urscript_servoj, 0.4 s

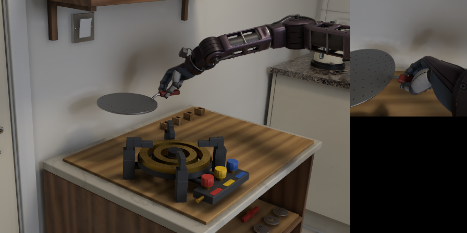R joints 88 100 -101 78 -127 49 -73, 345 -708 186, 49 -6 -87, -16 -99 -2, 12, tips 14 25 104, 21 50 105, 5 49 105, -9 36 47, -19 35 43. Torso joints 759. Base. Camera 1177 385 613, -59 -73 -34, -79 61 5
servoj([1.5395, 1.7538, -1.7679, 1.3673, -2.2206, 0.8535, -1.2823])
rq_move(216)
set_thumb([0.014, 0.025, 0.104])
set_index([0.021, 0.050, 0.105])
set_middle([0.005, 0.049, 0.105])
set_ring([-0.009, 0.036, 0.047])
set_little([-0.019, 0.035, 0.043])
set_torso([0.759])
set_base([0.000, 0.000, 0.0000])

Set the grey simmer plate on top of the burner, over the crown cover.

servoj([1.5412, 1.7608, -1.7678, 1.3765, -2.2260, 0.8453, -1.2711])
rq_move(255)
set_thumb([0.021, 0.068, 0.075])
set_index([0.015, 0.025, 0.093])
set_middle([0.004, 0.030, 0.092])
set_ring([-0.008, 0.036, 0.047])
set_little([-0.018, 0.035, 0.043])
set_base([0.104, 0.069, -0.1484])
